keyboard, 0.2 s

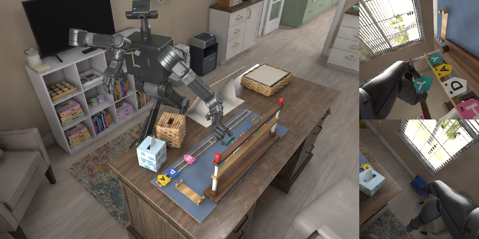R -325 690 1148, 0 100 1, -43 0 -90, 96, tips 15 -12 123, 21 106 124, 4 106 125, -13 107 122, -28 104 102. L 219 827 885, 67 40 -63, 69 0 73, 26, tips 16 -19 124, 16 -75 126, 7 -45 63, -10 -42 56, -22 -42 51. Base. Camera 1838, -1 62 78, 100 1 0

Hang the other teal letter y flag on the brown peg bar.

L> d3 s2 x15
